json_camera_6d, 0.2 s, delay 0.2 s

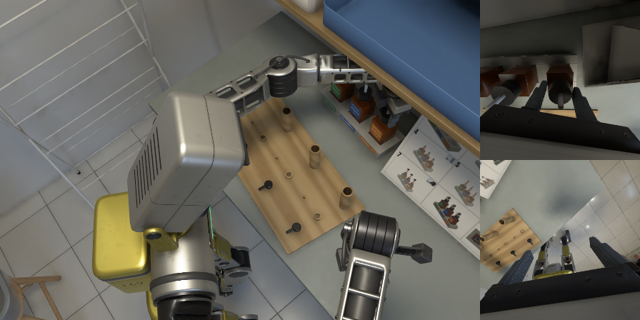R 221 206 817, 13 46 88, 12 87 -48, 110. L 412 -125 1224, 13 46 88, 28 83 -48, 48. Base. Camera 2049, -13 -47 -88
{"right": {"position": [0.221, 0.206, 0.817], "rotation": [0.984, -0.168, -0.057, 0.121, 0.869, -0.479], "gripper": 0.110}, "left": {"position": [0.412, -0.125, 1.224], "rotation": [0.951, -0.310, 0.025, 0.283, 0.830, -0.480], "gripper": 0.048}, "base": [0.000, 0.000, 0.000]}

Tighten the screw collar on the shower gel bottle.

{"right": {"position": [0.221, 0.206, 0.817], "rotation": [0.984, -0.168, -0.057, 0.121, 0.869, -0.479], "gripper": 0.110}, "left": {"position": [0.412, -0.125, 1.224], "rotation": [0.508, -0.789, 0.346, 0.852, 0.402, -0.336], "gripper": 0.023}, "base": [0.000, 0.000, 0.000]}
